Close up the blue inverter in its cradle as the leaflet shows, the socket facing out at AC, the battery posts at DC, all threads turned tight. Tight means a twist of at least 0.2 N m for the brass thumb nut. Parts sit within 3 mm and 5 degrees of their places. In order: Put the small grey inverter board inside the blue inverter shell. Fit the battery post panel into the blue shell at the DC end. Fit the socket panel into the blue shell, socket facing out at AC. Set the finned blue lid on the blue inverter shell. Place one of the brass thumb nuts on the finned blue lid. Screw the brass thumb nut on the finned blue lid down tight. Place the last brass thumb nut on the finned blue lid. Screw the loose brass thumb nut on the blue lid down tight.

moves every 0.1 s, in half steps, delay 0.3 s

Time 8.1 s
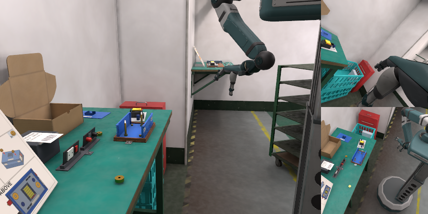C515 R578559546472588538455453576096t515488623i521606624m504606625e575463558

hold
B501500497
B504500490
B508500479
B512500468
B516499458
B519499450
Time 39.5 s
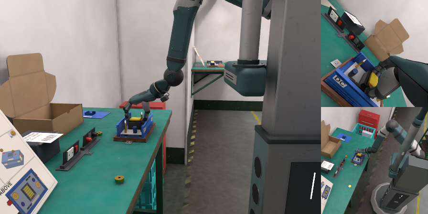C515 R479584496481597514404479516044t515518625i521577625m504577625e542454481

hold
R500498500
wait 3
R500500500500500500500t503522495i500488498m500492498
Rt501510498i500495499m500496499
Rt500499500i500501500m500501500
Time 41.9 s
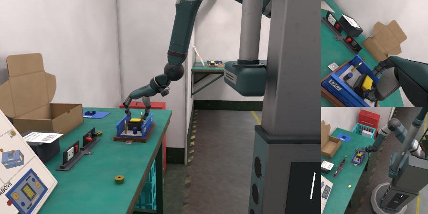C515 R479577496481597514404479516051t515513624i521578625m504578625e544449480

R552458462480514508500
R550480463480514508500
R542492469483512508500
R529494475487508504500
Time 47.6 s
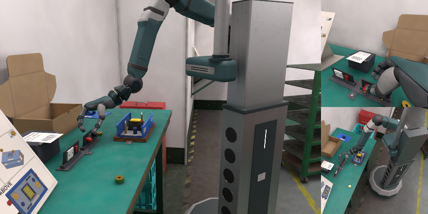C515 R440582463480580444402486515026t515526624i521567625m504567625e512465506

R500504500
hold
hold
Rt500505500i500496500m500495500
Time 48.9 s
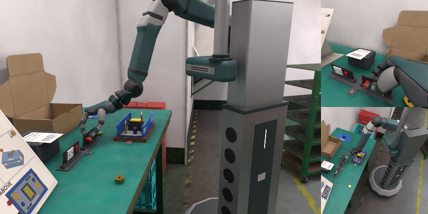C515 R440585463479580444402486516010t515534624i521559625m504558626e511468506

Rt500504500i500500499
Rt500504500i500501499
Rt500500499i500497499m500498499
Rt500504498i500493499m500497499
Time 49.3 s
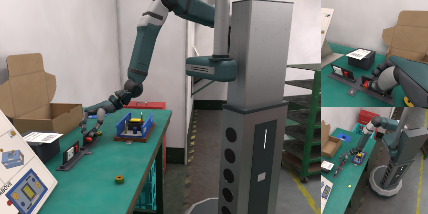C515 R440585463479580444402486516003t515539624i521556626m504557626e511468506

Rt501509497i499490498m500495498
Rt501511496i499490497m500495498
hold
hold
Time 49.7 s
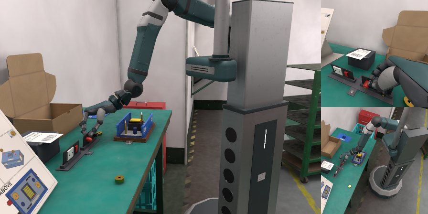C515 R440585463479580444402486516000t515541624i522556626m504557626e511468506

R501490499i499490496
R501480499
R501466499
R501456501
R497438503
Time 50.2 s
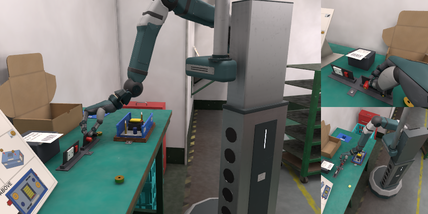C515 R440584463480580444402486516000t515541624i521555626m504556625e511468506

R496426507
R494426517500502500500
R489434524500504500500
R489450524500504500500
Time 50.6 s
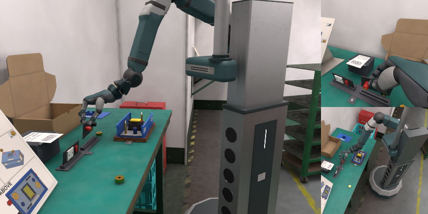C515 R439573463479580444402486516000t515541624i521554625m504556625e514460507

R491466520500504500500
R494482511
hold
hold
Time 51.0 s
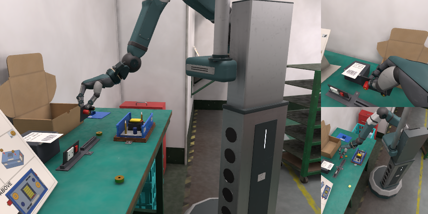C515 R437560468477580445403486519000t515541624i521554625m504556625e519449512

hold
R501500501 B499500499
B496500497
B491500493
B486500489
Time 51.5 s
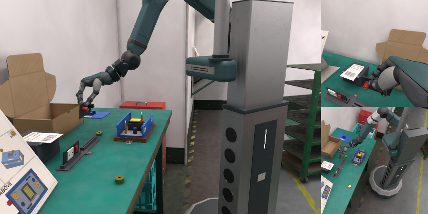C515 R437559469477580445403486520000t515541624i521554625m504556625e519448513

B482500486
B477500483
B473500479
R500498500 B468501476
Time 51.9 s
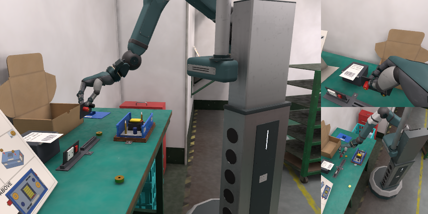C515 R437559469476580445403486522000t515541624i521554625m504556625e521448511

B464501472
B460501470
B456501467
R501500501 B452502463
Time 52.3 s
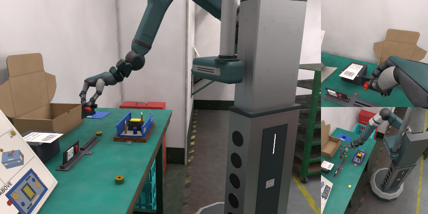C515 R439559469472580447405486528000t515541624i521554625m504556625e526448506

B449502460
B446502459
B442502457
B439503453
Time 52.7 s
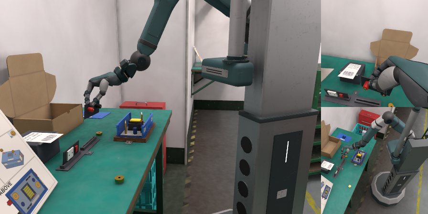C515 R443559468467580450408486537000t515541624i521554625m504556625e533448495

B437503451
B434503451
B433503450
B430504446
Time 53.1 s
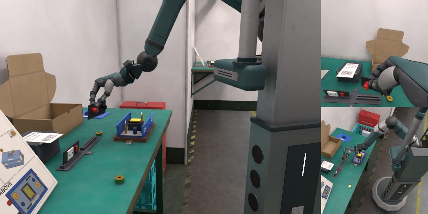C515 R448559465461580455414486549000t515541624i521554625m504556625e540448481

B429504445
B427504446
B427504445
B426504444
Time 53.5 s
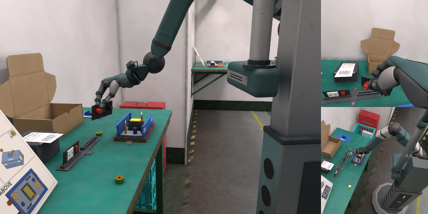C515 R453559462454580462423486562000t515541624i521554625m504556625e546448463

B426504444
R500500503 B425504444
B425504443
B426504444
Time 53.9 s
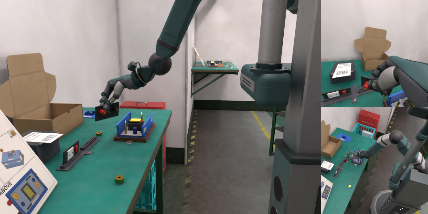C515 R457559458448580470435486574000t515541624i521554625m504556625e550448443

B427504444
B428504445
B429504446
B430504448
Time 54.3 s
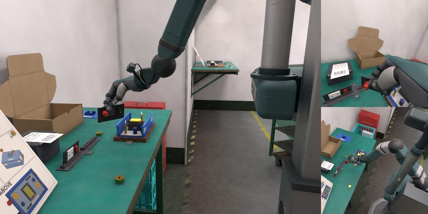C515 R461559452444580480449485585000t515541624i521554625m504556625e550448421

B433504450
B435504451
B438503454
R500500500 B440503457
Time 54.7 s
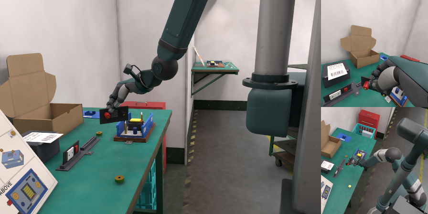C515 R464559447441580490464485592000t515541624i521554625m504556625e546448402

B443503458
B447503460
B450502464
B453502467
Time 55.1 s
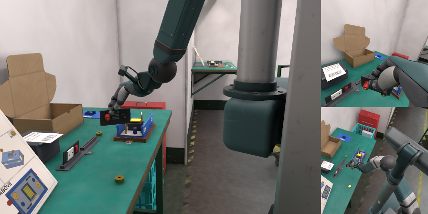C515 R466559442440580498478486596000t515541624i521554625m504556625e540448385

B457502469
B461502473
R501500501 B465501477
B470501481
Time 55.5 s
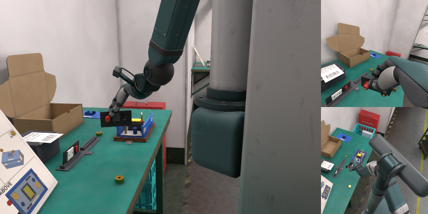C515 R467559438441580506490486598000t515541624i521554625m504556625e534448372

B474501484
R500498500 B478501487
B483500491
B488500494
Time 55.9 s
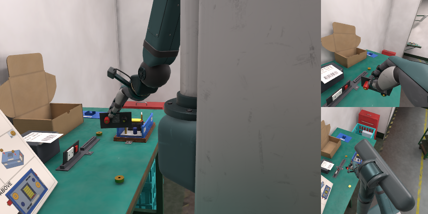C515 R467559435441580511498485599000t515541624i521554625m504556625e528448363

R503500500 B492500495
hold
hold
hold
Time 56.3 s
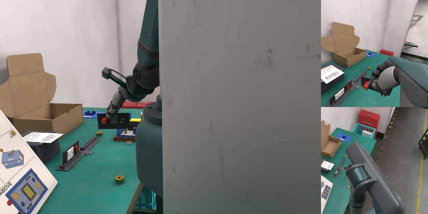C515 R466559432442580513501486599000t515541624i521554625m504556625e525448359

R504500516499502499500 B500500500
R505500534497504500500
R507502551494508500500
R512502565494510500500
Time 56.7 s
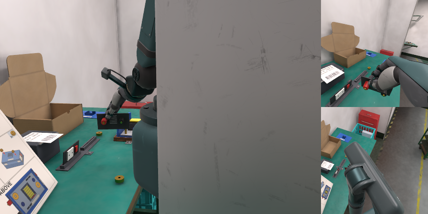C515 R466559432442580513502486599000t515541624i521554625m504556625e524448358

R515502577494510500500
R516502587493510498500
R517502591493512498500
R519502590492512500500
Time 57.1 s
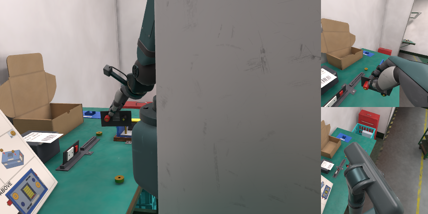C515 R467560442442581513507489599000t515541624i521554625m504556625e525451362

R518504585494510500500
R516508578494508500500
R514518564494508500500
R513526548497506500500
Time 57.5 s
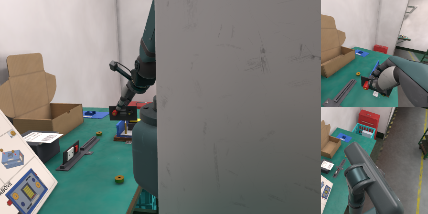C515 R470560461444582512515495599000t515541624i521554625m504556625e527460369

R509530527
R505528509
R503516500
hold
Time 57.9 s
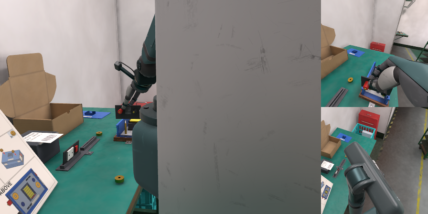C515 R472564475445583512520499598000t515541624i521554625m504556625e528472375

hold
hold
R500500500
R500502500499502501500m500498499
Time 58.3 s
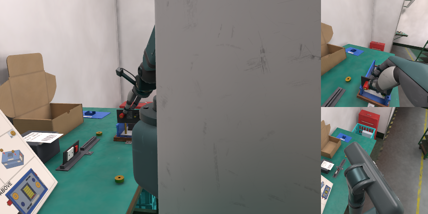C515 R472568476445583512521499598000t515541624i521554625m504556625e528476376

R500504500497504503500
R501504499
R501506499
R500508500
R500508500
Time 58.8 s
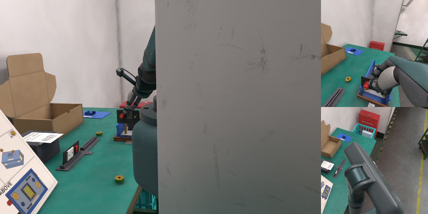C515 R472569476444582512522500598000t515541624i521554625m504556625e528476376

R501508499
R501506499
R500508500
R500508500
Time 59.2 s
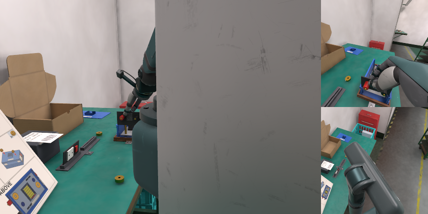C515 R472570476444582512522501597000t515541623i521554625m504556625e528477376

hold
hold
hold
R500502500
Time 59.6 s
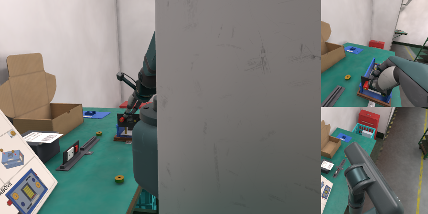C515 R472572476444582512522501597000t515541623i521554625m504556625e527479376

R500506500
R500508500
R499510499
R500512497
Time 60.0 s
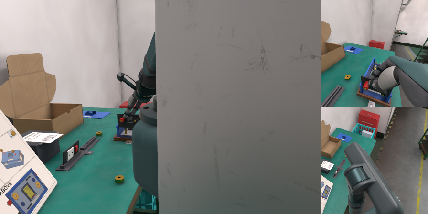C515 R472573476444582512522501597000t515541623i521554625m504556625e527479376

R501510499501500501500
R501510499
R501510499
R500510500
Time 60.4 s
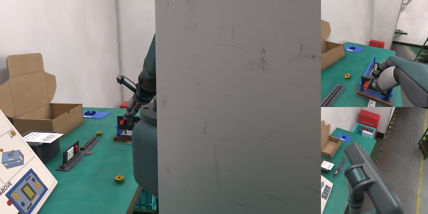C515 R472575476444582512522501597000t515541623i521554625m504556625e527481377

R500510500
R500510500501500501500
R500510500
R501510499
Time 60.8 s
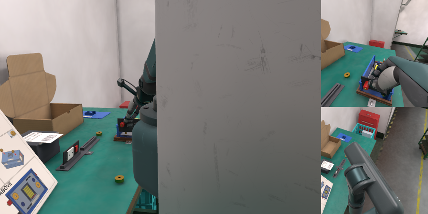C515 R473577476444582513522500597000t515541623i521554625m504556625e527482377

R501508499
R501510499
R500510500
R500510500501500501500
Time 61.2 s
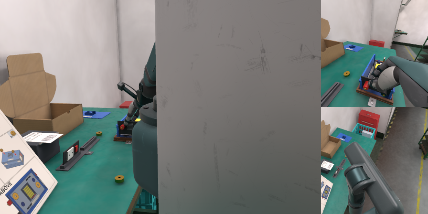C515 R472580476444582513523500597000t515541623i521554625m504556625e527484377

R501510499
R501510499
R500510500
R500508500
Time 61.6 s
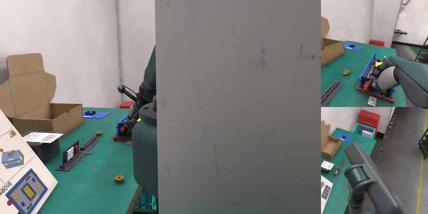C515 R473582476443581514523499597000t515541624i521554625m504556625e527486378

hold
hold
Rt501505498i500495498m500499499
Rt499500500i500500501m500500501
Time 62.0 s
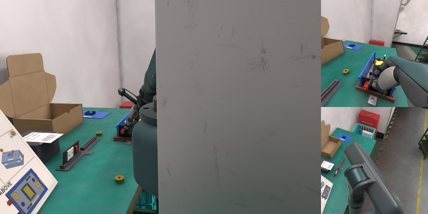C515 R473584476443581514523499597000t515541624i521554625m504556625e527488378

Rt500498500i500502500m500502500
Rt500496500i500504500m500504500
Rt500496500i500505499m500505499
Ri500504500m500503500
Rt499497500
Rt499496500
hold
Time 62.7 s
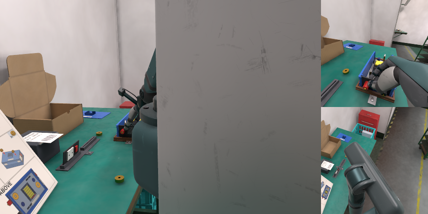C515 R473584476443581514523499597005t516538623i521558625m504560625e527488378

hold
R501496499t500497501
R501486499
R500470500t500499501i500501500
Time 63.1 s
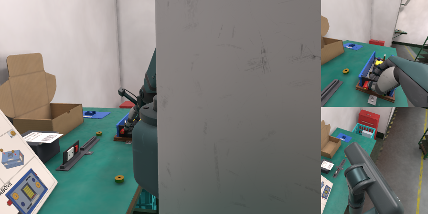C515 R473584476443581514523499597009t515536623i521560626m504561625e527488378

R500456500
R500444500
R500436500t500499500
R500438500
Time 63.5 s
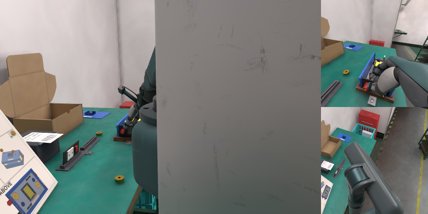C515 R473581476443581514523499597012t515533624i521560626m504561625e527485378

R500450500
R499470499
R499488499
R500496500
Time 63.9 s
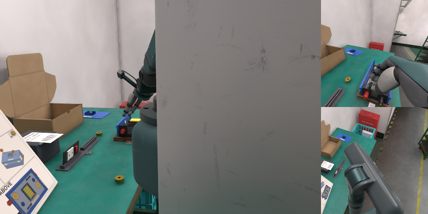C515 R473568476443581514523499597013t515533624i521561626m504561625e528475376

hold
hold
R494500494503496497500t500492500i500508500m500508500
R488500487504490493500
R484502480507484487500i500507500
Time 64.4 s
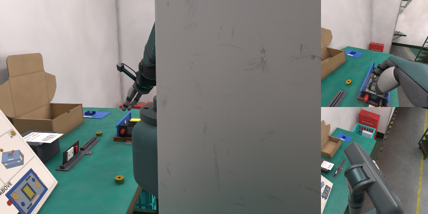C515 R473564476443581514523499597013t515533624i521561626m504561625e528472375

R482502475510482485500
R477502473510478482500
R474502470510476482500
R473500468512476480500
